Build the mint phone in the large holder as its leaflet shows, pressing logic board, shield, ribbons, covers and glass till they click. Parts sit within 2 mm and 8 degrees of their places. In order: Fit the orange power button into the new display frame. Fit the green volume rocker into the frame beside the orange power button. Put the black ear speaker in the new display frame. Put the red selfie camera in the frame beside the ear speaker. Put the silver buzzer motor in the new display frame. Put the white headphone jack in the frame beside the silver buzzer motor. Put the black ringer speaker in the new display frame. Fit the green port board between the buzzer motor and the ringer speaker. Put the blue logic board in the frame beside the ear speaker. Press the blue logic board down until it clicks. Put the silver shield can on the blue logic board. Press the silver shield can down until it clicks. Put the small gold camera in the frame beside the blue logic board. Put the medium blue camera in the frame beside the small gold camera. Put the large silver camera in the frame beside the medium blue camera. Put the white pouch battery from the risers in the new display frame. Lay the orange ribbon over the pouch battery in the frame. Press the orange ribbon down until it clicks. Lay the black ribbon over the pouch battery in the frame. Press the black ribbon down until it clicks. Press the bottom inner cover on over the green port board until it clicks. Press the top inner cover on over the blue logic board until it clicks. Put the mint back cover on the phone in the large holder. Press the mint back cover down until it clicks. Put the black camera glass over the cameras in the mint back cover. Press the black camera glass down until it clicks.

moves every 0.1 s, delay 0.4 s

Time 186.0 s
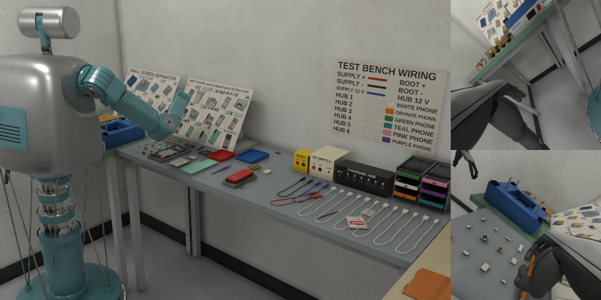C520 R425671758494600494428500569005t518532607i518561608m507543565e435634677 L265701715500600500456500410096t515512623i521394624m504394625e255610638

R527504466500498500500
R523508471
R514511482
R505511493
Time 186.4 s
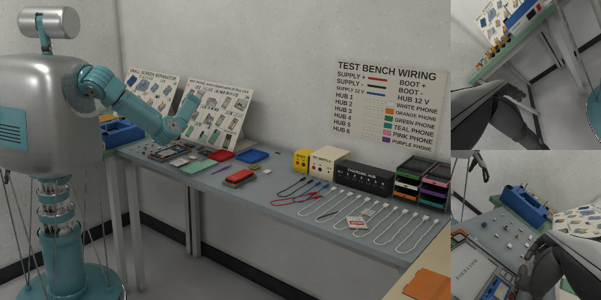C520 R437671742494600494427500568005t518532607i518561608m507543565e441633664 L265701715500600500456500410096t515512623i521394624m504394625e255610638

R501507499
hold
hold
hold
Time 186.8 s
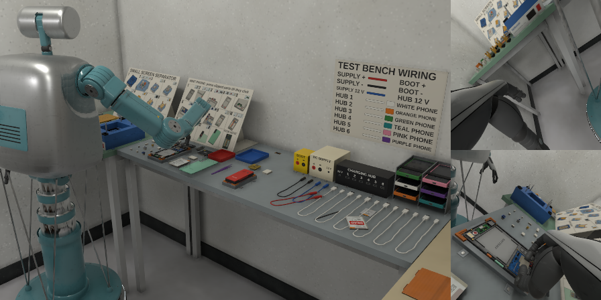C520 R446674730494600494426499567005t518532607i518561608m507543565e443632655 L265701715500600500456500410096t515512623i521394624m504394625e255610638

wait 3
R500502501497499502500
R500503502496498505500
R500504502497499504500
R500504501
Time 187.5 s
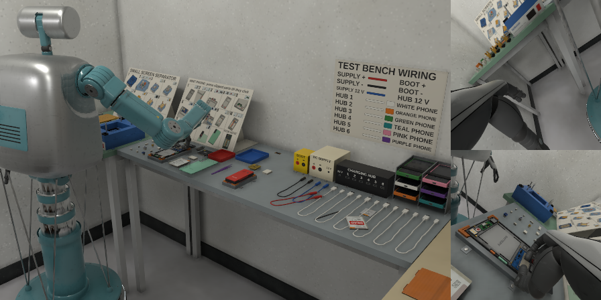C520 R447675730494600494426500567005t518532607i518561608m507543565e443632655 L265701715500600500456500410096t515512623i521394624m504394625e255610638

hold
R500501500
hold
hold
